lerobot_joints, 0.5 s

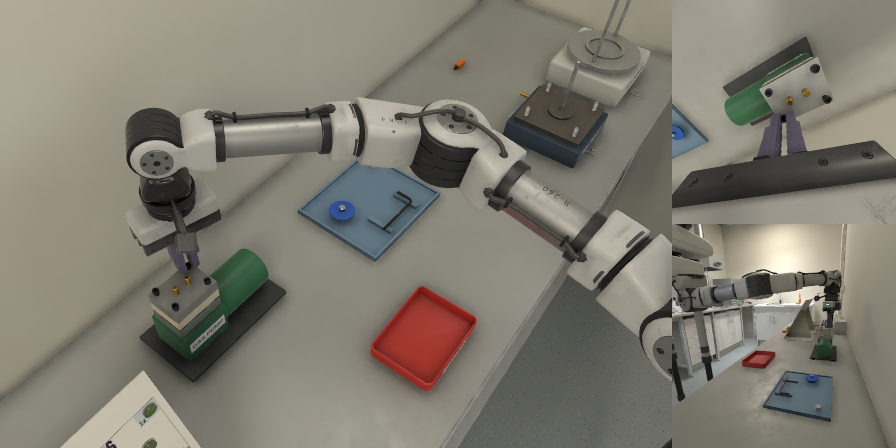R joints 15 97 -88 62 95 -96 -113, 857 186 146, -1 0 -100, 32 95 -1, 9. Torso joints 608. Base. Camera 379 533 866, 36 -55 -75, -82 -57 3
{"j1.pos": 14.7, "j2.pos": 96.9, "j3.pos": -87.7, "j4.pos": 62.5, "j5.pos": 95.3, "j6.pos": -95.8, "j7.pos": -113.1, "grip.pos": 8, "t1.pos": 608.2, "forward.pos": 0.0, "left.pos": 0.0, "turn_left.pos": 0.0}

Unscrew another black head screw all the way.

{"j1.pos": 14.6, "j2.pos": 96.4, "j3.pos": -86.9, "j4.pos": 62.3, "j5.pos": 94.3, "j6.pos": -96.2, "j7.pos": -165.1, "grip.pos": 0, "t1.pos": 607.9, "forward.pos": 0.1, "left.pos": 0.0, "turn_left.pos": 0.0}
